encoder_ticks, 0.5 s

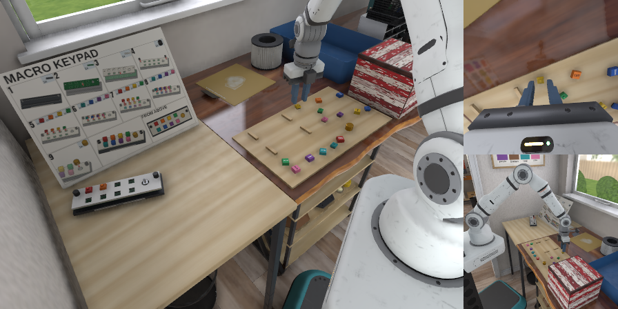R joints 50 45 100 0 35 -9, 419 -424 47, 1 -1 -100, -66 -75 0, 26. Torso joints 483. Base. Camera 202 366 577, 37 -61 -70, -87 -49 -4
2615,2558,3185,2051,2442,1945,26,483,0,0,2048

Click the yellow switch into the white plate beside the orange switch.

2614,2581,3181,2051,2424,1936,26,483,0,0,2048
